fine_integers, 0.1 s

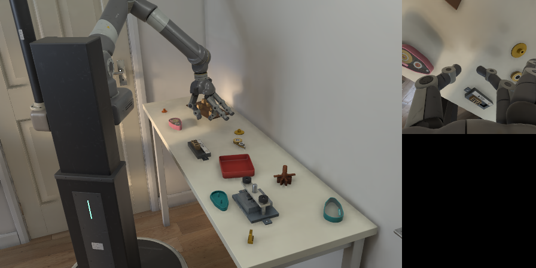R 399 -334 77, -2 -5 -100, -27 -96 6, 34, tips 0 -30 176, 30 123 159, 0 28 178, -30 122 159. Base. Camera -1171 -642 749, 88 19 -43, 18 -98 -5
39887,-33373,7744,30567,-4225,-233,3408,0,-2981,17562,3034,12267,15891,0,2757,17824,-3034,12237,15912,0,0,0

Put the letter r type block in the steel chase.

46184,-33377,7662,29767,-8249,-207,3458,0,-2960,17559,3034,12580,15647,0,2769,17818,-3034,12494,15664,-7,0,-1
